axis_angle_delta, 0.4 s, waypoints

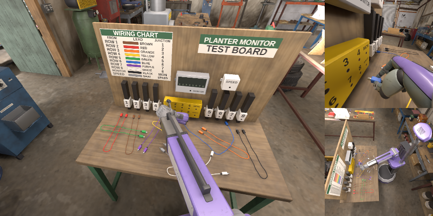R 707 -130 943, 46 -28 -84, -40 -91 8, 0, tips 15 39 120, 16 62 122, 7 33 70, -8 29 64, -17 31 56. Base. Camera 38 155 1692, 72 -14 -67, -19 -98 0

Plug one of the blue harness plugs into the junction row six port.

position: 4.9 6.1 -1.6; rotation: -0.38 0.28 -0.88 2.3; thumb: 0.5 2.8 -1.6; index: 0.7 -3.3 -1.4; middle: 0.0 0.0 0.1; ring: 0.0 0.0 0.0; little: 0.0 0.0 0.1
